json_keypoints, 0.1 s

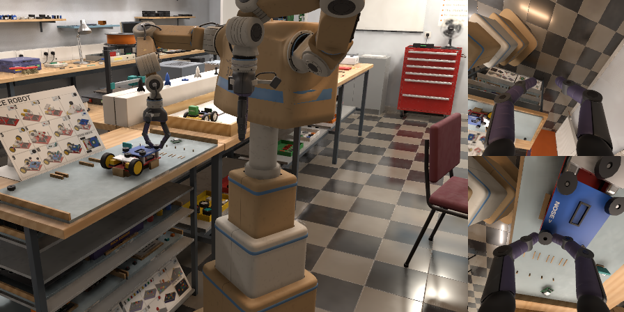R 252 -344 87, 0 -1 -100, 71 -71 1, 18, tips 0 -19 146, 0 16 146. L 308 307 301, 0 -1 -100, 63 78 0, 31, tips 0 24 146, 0 -23 147. Base. Camera 907 1163 588, -53 -79 -32, -83 55 2
{"right": {"points": [251.5, -343.1, 207.4, 238.5, -330.2, 87.2, 265.6, -357.2, 87.5], "thumb": [0.0, -18.9, 145.8], "index": [0.0, 16.0, 145.8]}, "left": {"points": [307.8, 308.1, 421.1, 323.7, 327.2, 301.0, 292.0, 287.7, 301.2], "thumb": [0.0, 23.9, 145.8], "index": [0.0, -23.3, 146.8]}, "base": [0.0, 0.0, 0.000]}

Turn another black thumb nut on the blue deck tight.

{"right": {"points": [251.9, -343.1, 208.1, 247.0, -333.2, 88.0, 257.2, -354.5, 88.2], "thumb": [0.0, -5.1, 140.9], "index": [0.0, -1.5, 138.3]}, "left": {"points": [307.8, 307.9, 421.1, 323.7, 327.1, 301.0, 291.8, 287.4, 301.3], "index": [0.0, -23.7, 147.0]}, "base": [-0.1, -0.1, 0.000]}
